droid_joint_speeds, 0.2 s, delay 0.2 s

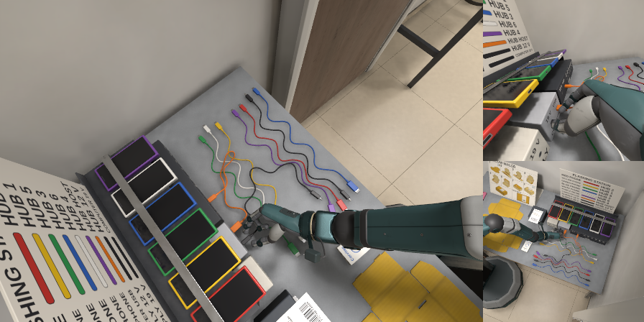R joints -43 80 79 -38 68, 547 509 64, 3 80 -60, 100 -8 -5, 9, tips 15 30 125, 16 64 126, 6 43 72. Torso joints 815. Base. Camera 528 513 719, 27 -16 -95, -63 -78 -5

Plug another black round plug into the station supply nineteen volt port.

[0.00, -0.36, 0.47, -0.08, -0.91, 0.90, 0.000, 0.000, 0.000, 0.000, 0.000, 0.000, 0.000, 0.000, 0.000, 0.000, 0.000, 0.000, 0.00]
